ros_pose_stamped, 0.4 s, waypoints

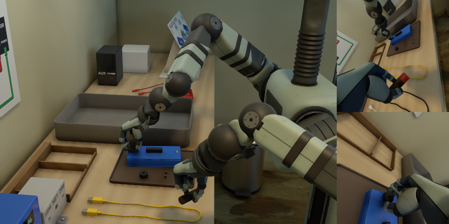R 525 -64 48, -1 0 -100, 83 -56 -1, 20, tips 12 24 104, 20 57 105, 6 55 104, -8 36 47. L 381 268 111, 0 0 -100, -64 77 0, 5, tips 12 -28 104, 13 -52 105, 5 -38 53, -8 -37 47. Base. Camera 470 987 630, -5 -91 -40, -100 5 1
right_pose: {position: {x: 0.5247, y: -0.0640, z: 0.0479}, orientation: {x: -0.884, y: -0.467, z: 0.005, w: 0.003}}
right_gripper: {position: 0.0196}
right_thumb: {thumb_x: 0.0119, thumb_y: 0.0238, thumb_z: 0.1041}
right_index: {index_x: 0.0200, index_y: 0.0569, index_z: 0.1051}
right_middle: {middle_x: 0.0056, middle_y: 0.0550, middle_z: 0.1044}
right_ring: {ring_x: -0.0084, ring_y: 0.0356, ring_z: 0.0471}
left_pose: {position: {x: 0.3806, y: 0.2684, z: 0.1106}, orientation: {x: 0.339, y: -0.941, z: 0.000, w: 0.001}}
left_gripper: {position: 0.0048}
left_thumb: {thumb_x: 0.0122, thumb_y: -0.0275, thumb_z: 0.1039}
left_index: {index_x: 0.0129, index_y: -0.0519, index_z: 0.1047}
left_middle: {middle_x: 0.0054, middle_y: -0.0379, middle_z: 0.0526}
left_ring: {ring_x: -0.0084, ring_y: -0.0366, ring_z: 0.0466}
base: {forward: 0.0000, left: 0.0000, turn_left: 0.000}

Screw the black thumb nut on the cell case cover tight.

right_pose: {position: {x: 0.5253, y: -0.0657, z: 0.0470}, orientation: {x: -0.635, y: -0.773, z: 0.008, w: 0.003}}
right_gripper: {position: 0.0273}
right_thumb: {thumb_x: 0.0124, thumb_y: 0.0179, thumb_z: 0.1039}
right_index: {index_x: 0.0200, index_y: 0.0626, index_z: 0.1051}
right_middle: {middle_x: 0.0056, middle_y: 0.0608, middle_z: 0.1045}
right_ring: {ring_x: -0.0084, ring_y: 0.0351, ring_z: 0.0480}
left_pose: {position: {x: 0.3802, y: 0.2674, z: 0.1112}, orientation: {x: 0.339, y: -0.941, z: 0.000, w: 0.001}}
left_gripper: {position: 0.0000}
left_thumb: {thumb_x: 0.0135, thumb_y: -0.0432, thumb_z: 0.0980}
left_index: {index_x: 0.0152, index_y: -0.0379, index_z: 0.0994}
left_middle: {middle_x: 0.0054, middle_y: -0.0379, middle_z: 0.0525}
left_ring: {ring_x: -0.0084, ring_y: -0.0366, ring_z: 0.0467}
